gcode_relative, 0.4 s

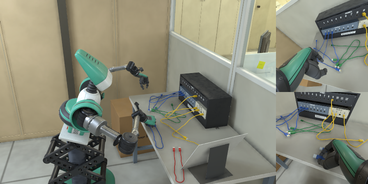R 500 80 778, -3 50 -86, 98 17 6, 3, tips 15 33 124, 16 58 126, 7 45 62, -10 43 55, -22 42 50. L 490 345 962, 14 -17 -98, -76 -65 0, 14, tips 15 -27 124, 15 -68 126, 6 -43 74, -10 -40 66, -21 -39 59. Base. Camera 318 -1555 1776, 6 91 -41, 100 -6 0

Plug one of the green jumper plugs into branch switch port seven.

T1 G91 G1 X-0.6 Y0.3 Z-5.3 A0.0 B0.0 C0.0 S2.1
T1 M100 (thumb) -0.7 -10.4 3.1
T1 M100 (index) -2.0 12.0 4.2
T2 G91 G1 X0.0 Y0.0 Z0.0 A0.0 B0.0 C0.0 S13.9
